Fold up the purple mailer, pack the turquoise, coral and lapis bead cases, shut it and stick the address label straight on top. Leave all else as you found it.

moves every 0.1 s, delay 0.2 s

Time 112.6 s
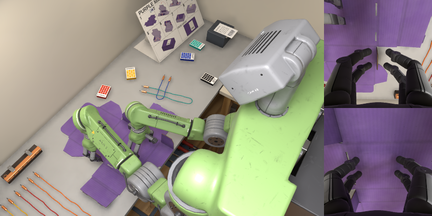C554 R477810419500600500445500417080t519452647i518548647m482547647r482452647e552749402 L436791402500600500445500416025t518523646i518482646m482482646r482518646e490737347

R501511500 L500508500
R501514500 L500508500
R502517500m500501500 L499507501
R502518500i500501501 L499507501
Rr500502501 L499508501
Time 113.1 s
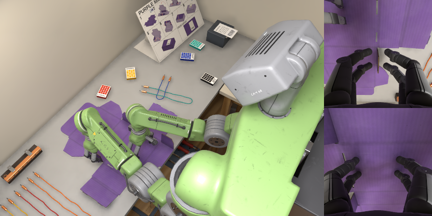C554 R476812419499600501445500416080t519452647i518547646m482547646r482451646e552749402 L436795402500600500445500416026t518521647i518479647m482479647r482521647e489738347

Rm500502501 L498508502
Ri500502502 L498508502
Rm500503501 L498507501
Rt499501500r500503502 L499507501
L498507501
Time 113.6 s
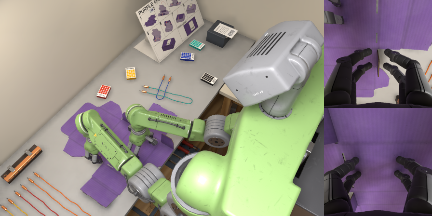C554 R476812419499600501445500416080t519451647i518547646m482547646r482451646e551749402 L436799402500600500445500416026t518521647i518479647m482479647r482521647e489739347

Ri500503502 L498507501
Rm500504501r500503502 L498505501
hold
Rr500504502
hold
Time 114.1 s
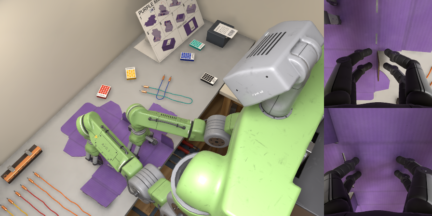C554 R476812419499600500445500416080t518452646i518547646m482547647r482451646e552749402 L436801402500600500445500416026t518521647i518479647m482479647r482521647e489739347

Ri500503502m500504500
hold
Rm500505500 L497502502
L496503503
Rm500502500r500504502 L496502503
Ri500504502
Rt501501501r500505503
Rm500499500 L498502501
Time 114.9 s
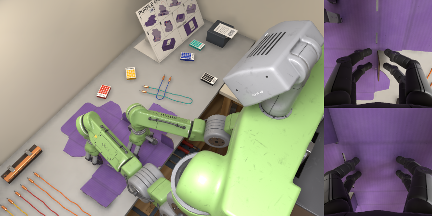C554 R476812419499600500445499416079t518452646i518547646m482551647r482451646e552749402 L435801402500600500445500416026t518521647i518479647m482479647r482521647e489739348

Rm500498500 Lm500505500r500496500
Rt500502500i500499501r500505501 Lm500513495r500487495
Rt500505499i500492500m500492500r500510500 Lm500513495r500487495
Rt500508499i500487500m500488500r500514500 Lm500513495r500487495
Ri500489500m500490500r500513500 Lm500512495r500488494
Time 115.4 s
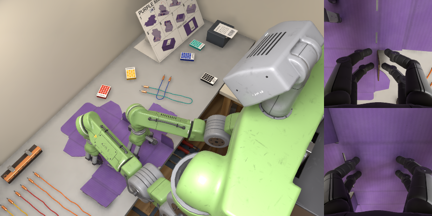C554 R476812419499600501445500416079t519453647i518547646m482549647r482451646e551749402 L435801402500600500445500416026t518521647i518479647m482489643r482511643e489739348

Rt500504500i500493500m500492500r500510500 Lm500512494r500488494
Rt500501500i500496501m500494500r500508501 Lm500512494r500488494
Ri500498501m500496500r500506501
Rt499500501i500499501m500497501r500505501
Rt499499501i500500501m500498501r500504501
Rm500499501
Rt500498500i500501501r500503501
hold
Rm500500501
hold
Rr500502501
L499500502
Ri500502501
hold
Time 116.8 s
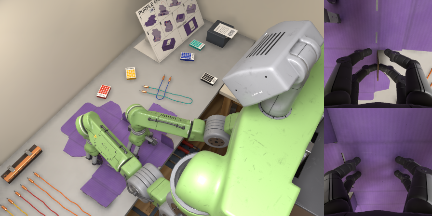C554 R476812419499600501445500416074t519455646i518545645m482547646r482451646e551749402 L435802402500600500445500416026t518521647i518479647m482493642r482507642e489739348

hold
L501500500
L504499499
L506498498
L508498497
L510499496
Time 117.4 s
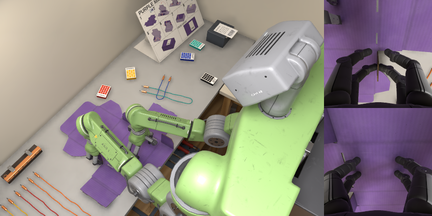C554 R476812419499600501445500416074t519455646i518545645m482547646r482451646e552749402 L437801402500600500445500416026t518521647i518479647m482493642r482507642e490740347

L513499494
L514501493
L514504492
L514506491
L514508491
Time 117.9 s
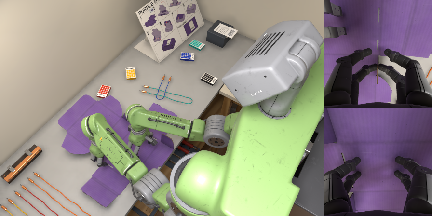C554 R476812419499600501445500416074t519455646i518545645m482547646r482451646e552749402 L442800399499600501445500416026t518521647i518479647m482493642r482507642e495742342

L513510491
L512511492
L512513492
L511515493
L510516494
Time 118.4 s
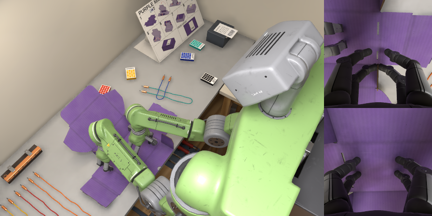C554 R476812419499600501445500416074t519455646i518545645m482547646r482451646e551749402 L448803395499600501445500416026t518521647i518479647m482493642r482507642e501745338

L508516495
L506515496
L505515496
L503513498
L501511499
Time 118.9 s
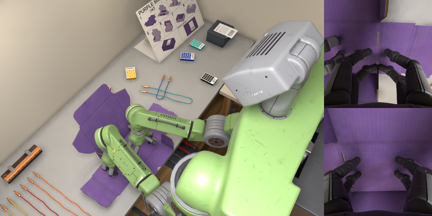C554 R476812419499600501445500416074t519455646i518545645m482547646r482451646e551749402 L452808392499600501445500416026t518521647i518479647m482493641r482507642e504748335

hold
hold
hold
R505497500t499507500i500489500m500491500r500514500
R507477500t499516499i500476498m500478498r500527498
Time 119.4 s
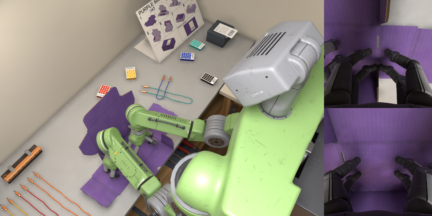C554 R476812419498600501445500416074t519455646i518545645m482547646r482451646e551749402 L453811392499600501445500416026t518521647i518479647m482493641r482507642e504748334

R508459501501500501500t500526496i500463492m500464493r500539492e509494498
R514453501503500504500t500528493i500462488m500463489r500538488e516495496
R527461502506500509500t500497502i500505503m500504502r500495503e536501492
R538470504509500513500t500493504i500512507m500511506r500488507e555506487
R547480504511501515500t500497504i500513507m500510506r500488507e570510483 Le499500501
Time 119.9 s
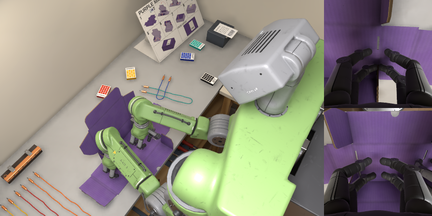C554 R482796420493600504445500416010t518482642i518508639m482511640r482491639e560748400 L452811392499600500445500416026t518521647i518479647m482493641r482507642e504748334

R550486502511501517500t500509498i500491498m500489498r500510498
R550493499511500516500t500501500i500499500m500499500r500501500
R546499497510500514500t500499501m500501501r500499501
R535504497508500511500t500507499i500492498m500492498r500508498
R518504499505500507500t500501501i500502501m500501501r500498501
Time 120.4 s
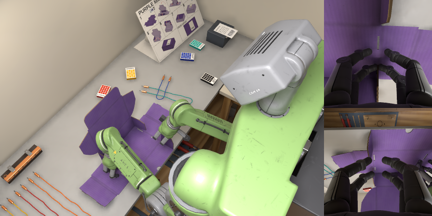C554 R505790421467592522445500417025t518477646i518519645m482520646r482481646e599750391 L453811392499600500445500416026t518521647i518479647m482493641r482507642e504747334

Rt500504499i500495499m500494499r500505499
Rt500496501i500506502m500506502r500494502
L500500500500500500500
Rr500495501
hold
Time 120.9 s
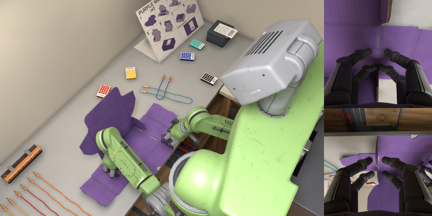C554 R509791421461589526445500417023t518480646i518518646m482519646r482482646e608748390 L453811392499600500445500416026t518521647i518479647m482493641r482507642e504747334

hold
Ri500501500
hold
R502500499500500501500
R505502499501500502500
R505507501502500502500
R502514503502500502500
